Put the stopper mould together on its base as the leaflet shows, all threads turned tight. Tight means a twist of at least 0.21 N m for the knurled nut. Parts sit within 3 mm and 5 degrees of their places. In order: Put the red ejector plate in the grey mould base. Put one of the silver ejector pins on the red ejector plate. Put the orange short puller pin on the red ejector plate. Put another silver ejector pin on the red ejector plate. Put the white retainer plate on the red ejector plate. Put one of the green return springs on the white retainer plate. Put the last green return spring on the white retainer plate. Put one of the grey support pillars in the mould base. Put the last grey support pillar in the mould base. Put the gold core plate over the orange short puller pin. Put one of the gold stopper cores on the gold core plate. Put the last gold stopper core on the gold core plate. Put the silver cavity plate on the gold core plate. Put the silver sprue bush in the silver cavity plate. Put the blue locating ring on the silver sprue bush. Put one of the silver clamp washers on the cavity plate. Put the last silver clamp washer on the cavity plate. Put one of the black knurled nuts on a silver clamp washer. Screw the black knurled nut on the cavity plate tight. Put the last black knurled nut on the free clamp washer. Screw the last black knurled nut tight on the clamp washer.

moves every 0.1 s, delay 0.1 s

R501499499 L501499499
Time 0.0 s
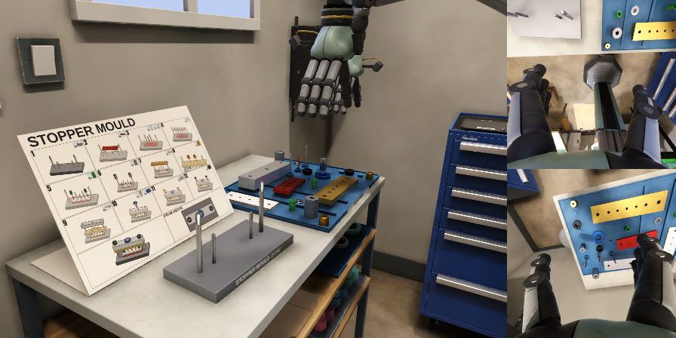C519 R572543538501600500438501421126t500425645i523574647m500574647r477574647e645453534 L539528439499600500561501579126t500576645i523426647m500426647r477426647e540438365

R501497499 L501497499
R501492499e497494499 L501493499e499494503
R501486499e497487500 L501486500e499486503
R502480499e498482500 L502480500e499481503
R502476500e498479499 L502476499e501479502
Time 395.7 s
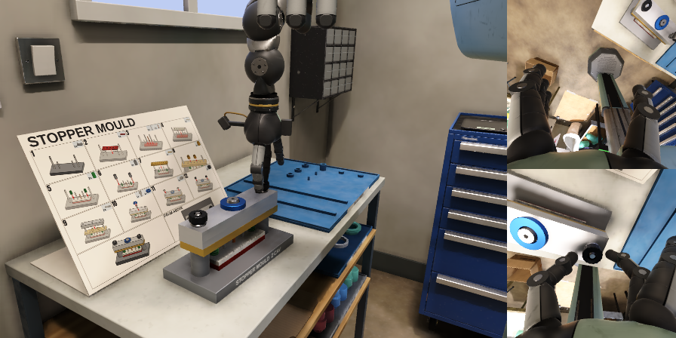C519 R506568440499600502503498600042t500470645i523603629m500529647r477603629e529451494 L510493346500600499516501599126t500576645i523426647m500426647r477426647e543406279

R502499500500447500500
R502499500501447500500
R501499500501455500500
R501499501500466499500
R501499501500481500500
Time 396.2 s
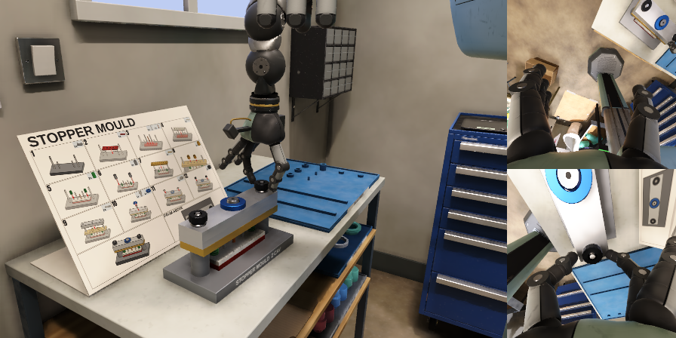C519 R506568440499600502422498562042t500470645i523603629m500529647r477603629e527446491 L510493346500600499516501599126t500576645i523426647m500426647r477426647e543406279

R502500501500494500500
hold
hold
R501499500t500503500m500496500
Rt500504500m500495500
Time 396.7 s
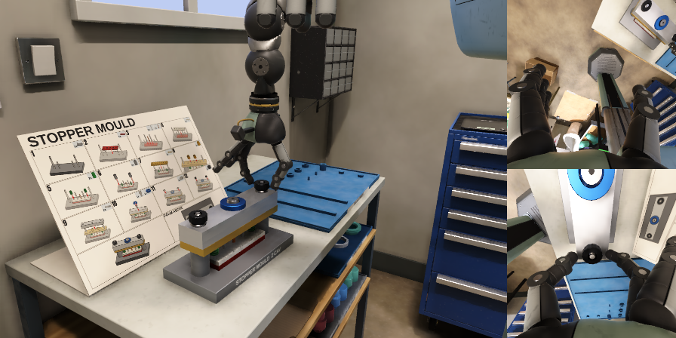C519 R506568440499600502415499553041t500470645i523603629m500529647r477603629e527446490 L510493346500600499516501599126t500576645i523426647m500426647r477426647e543406279

Rt500504500m500495500
Rt500504500m500495500
Rt500504500m500495500
Rt500504500m500498500
Rt500504500m500500499
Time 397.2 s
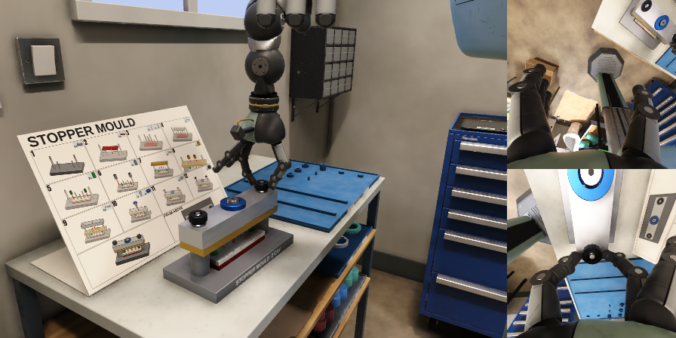C519 R506568440499600502415499553030t500476645i523603629m500523647r477603629e527446490 L510493346500600499516501599126t500576645i523426647m500426647r477426647e543406279

Rt500504500
Rt500499500m500498499
Rt500510497i500497503m500480494r500498502
Rt500521491i500494505m500464484r500495504
Rt500529485i500494505m500456474r500493506
R502499500500506500500i500494505m500457475r500494505
R502499500500516500500t500529486i500494505r500494505
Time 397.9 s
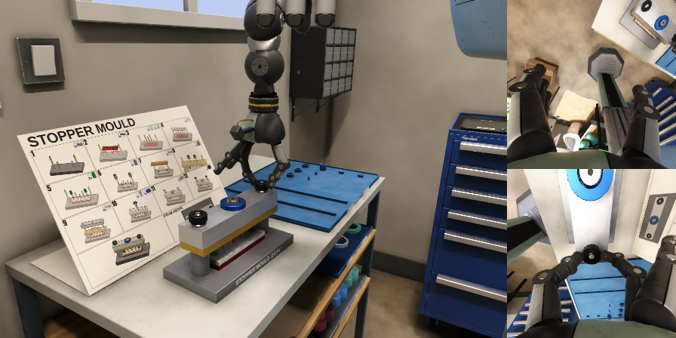C519 R506568440499600502416499554024t500479644i523597634m500521646r477598633e527446491 L510493346500600499516501599126t500576645i523426647m500426647r477426647e543406279

R501499500500529500500i500494505r500494505
R501499501499542501500i500494504r500494504
R502499501499549501500
R502499501499551500500i500497502r500496502
R502499501500552500500i500496503r500495503
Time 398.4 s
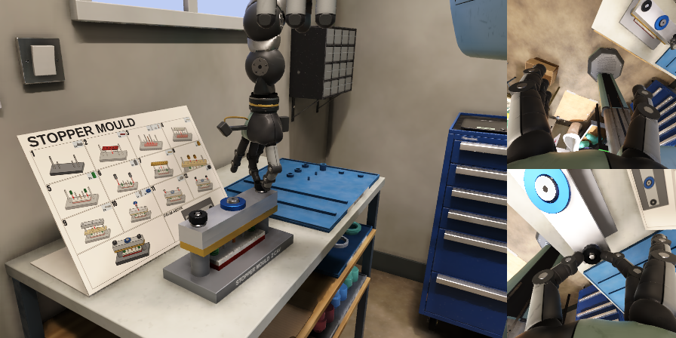C519 R506568440499600501471498596024t500479644i523589640m500521646r477589640e529452495 L510493346500600499516501599126t500576645i523426647m500426647r477426647e543406279

R502498501500552500500r500494503
R502499501499552500500i500499501r500494503
R502499500499551501500i500502499e502509505
R502498500500551501500r500496502
R502498500500551500500r500496502
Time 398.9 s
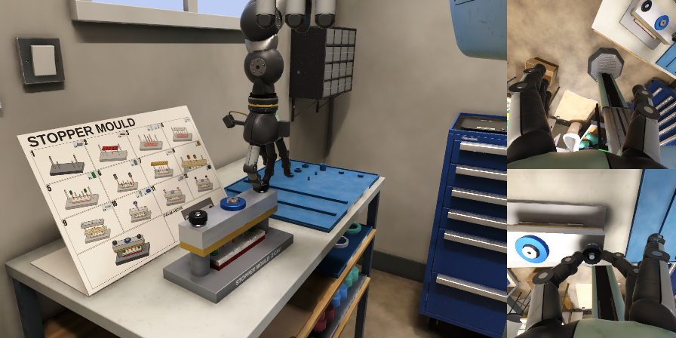C519 R506568440499600502564499577024t500479644i523588641m500521646r477582643e530459497 L510493346500600499516501599126t500576645i523426647m500426647r477426647e543407279

R502499500499551500500
R502498500499551501500
R502498500499551501500e503508504
R502498500500551501500
R502498500500552501500
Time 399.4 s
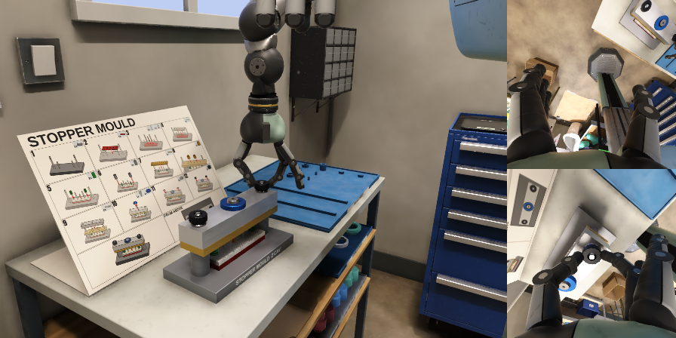C519 R506568440500600501599501490024t500479644i523589640m500520646r477579645e532464499 L510493346500600499516501599126t500576645i523426647m500426647r477426647e543407279

R502498500499552501500
R502498500499547501500e501506500
R502499500500540500500e497493497
R502499499500527500500
R502499500500512500500
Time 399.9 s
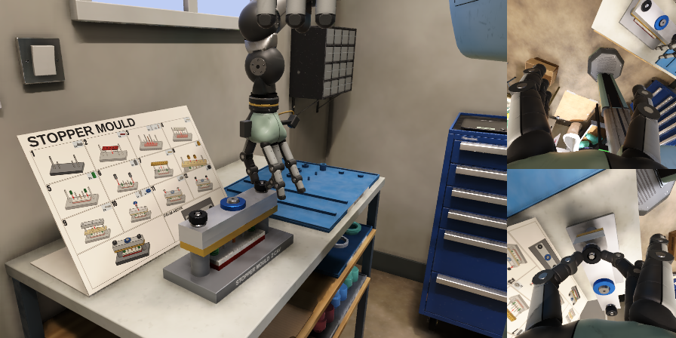C519 R506568440500600502559502419025t500479644i523589640m500521646r477579645e532465500 L510493346500600499516501599126t500576645i523426647m500426647r477426647e543407279

hold
hold
hold
Rt500515494m500476490
Rt500499500m500499500
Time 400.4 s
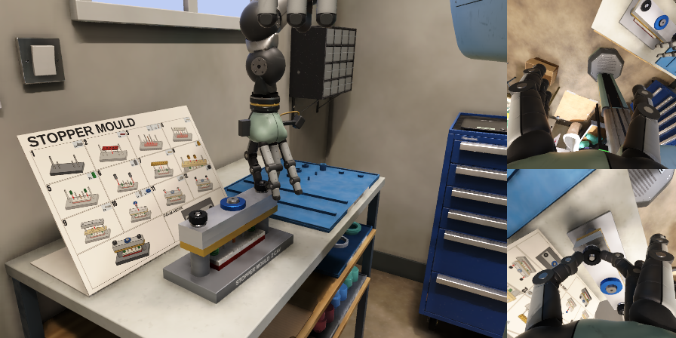C519 R506568441500600502554502416024t500479644i523589640m500520646r477579645e532465500 L510493346500600499516501599126t500576645i523426647m500426647r477426647e543407280

Rm500501500
hold
Rt500500499
Rt500499500m500500499
Rt500496500i500501499m500504500r500502499
Rt500493501i500507495m500507500r500512493
Rt500492501i500508494r500514492
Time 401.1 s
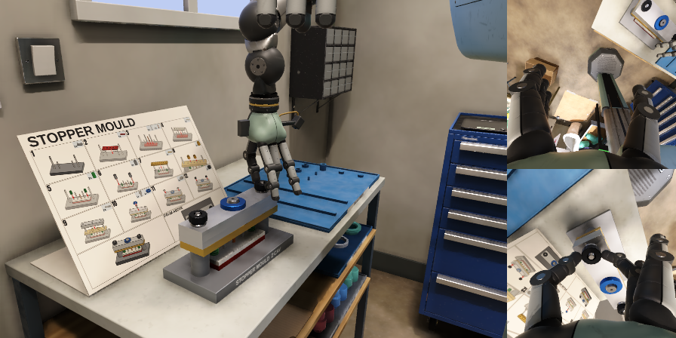C519 R506568440500600502554502416033t500474644i523589640m500525646r477580644e532465500 L510493346500600499516501599126t500576645i523426647m500426647r477426647e543407280

Rt500496500i500508494m500503500r500514492
Rt500499500i500505496r500512491
Rr500510492
Ri500504496r500504496
Ri500504496r500503498
